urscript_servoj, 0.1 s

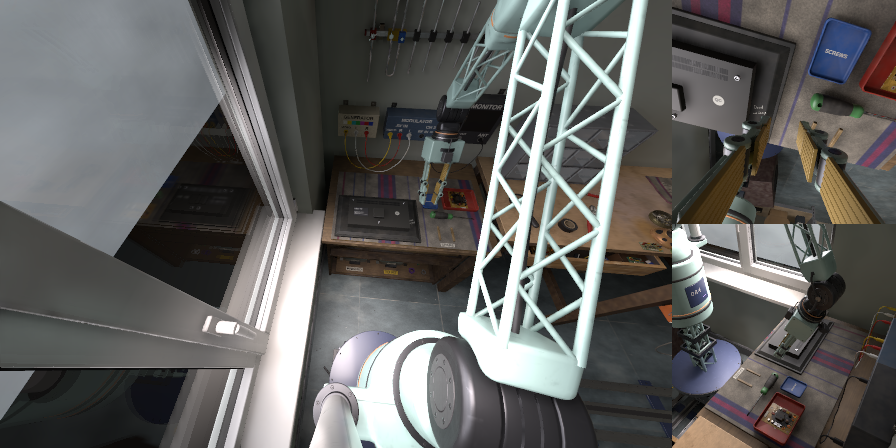R joints 8 54 98 -6 53 -11, 693 -120 141, -42 -2 -91, 12 -99 -3, 40. Torso joints 211. Camera 50 216 882, 54 5 -84, 9 -100 0
servoj([0.1386, 0.9396, 1.7098, -0.1009, 0.9224, -0.1905])
rq_move(197)
set_torso([0.211])

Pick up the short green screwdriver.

servoj([0.0492, 0.9348, 1.7664, -0.4001, 0.8741, -0.1816])
